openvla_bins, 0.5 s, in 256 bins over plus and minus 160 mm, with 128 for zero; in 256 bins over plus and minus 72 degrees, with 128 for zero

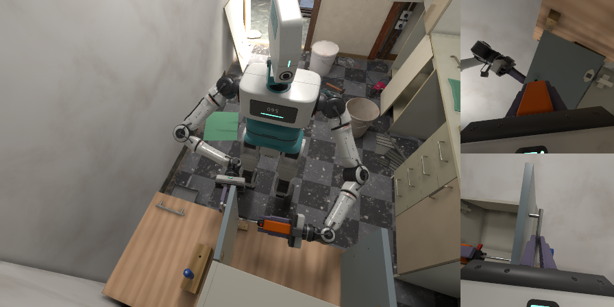R -26 226 971, -18 65 -74, -98 -12 14, 11. L 129 290 990, -98 -15 16, -16 99 -5, 42. Base. Camera 1187, -6 -56 -83

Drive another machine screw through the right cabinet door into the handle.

140 128 129 128 125 124 0 119 122 131 128 129 129 64 128 128 128
